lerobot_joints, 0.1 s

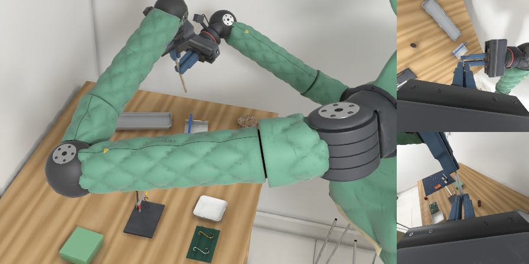R joints 40 14 -34 97 -87 76 -50, 753 120 1128, -18 93 -33, 98 20 1, 7. L joints 70 50 -63 120 74 -80 63, 740 150 1192, 34 -33 -88, -10 -95 31, 3. Torso joints 809. Camera -389 1003 2053, 60 -50 -63, -63 -78 3
{"right_j1.pos": 39.8, "right_j2.pos": 13.8, "right_j3.pos": -33.7, "right_j4.pos": 97.2, "right_j5.pos": -86.8, "right_j6.pos": 76.3, "right_j7.pos": -50.4, "right_grip.pos": 6, "left_j1.pos": 70.2, "left_j2.pos": 50.3, "left_j3.pos": -63.0, "left_j4.pos": 119.6, "left_j5.pos": 74.0, "left_j6.pos": -79.9, "left_j7.pos": 62.6, "left_grip.pos": 3, "t1.pos": 808.7}

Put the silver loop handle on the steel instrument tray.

{"right_j1.pos": 39.7, "right_j2.pos": 13.8, "right_j3.pos": -33.6, "right_j4.pos": 97.2, "right_j5.pos": -86.7, "right_j6.pos": 76.3, "right_j7.pos": -50.6, "right_grip.pos": 0, "left_j1.pos": 69.6, "left_j2.pos": 52.3, "left_j3.pos": -62.8, "left_j4.pos": 118.5, "left_j5.pos": 79.8, "left_j6.pos": -73.9, "left_j7.pos": 34.0, "left_grip.pos": 4, "t1.pos": 809.1}
